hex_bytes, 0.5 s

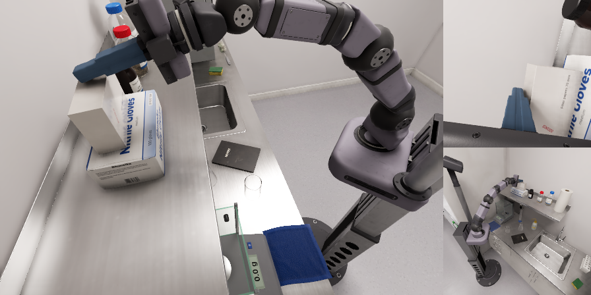R -244 177 334, -95 20 -23, 20 98 5, 0. Camera 1763, -6 76 65, 100 7 0

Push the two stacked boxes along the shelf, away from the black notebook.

7E9868790800800800FF6
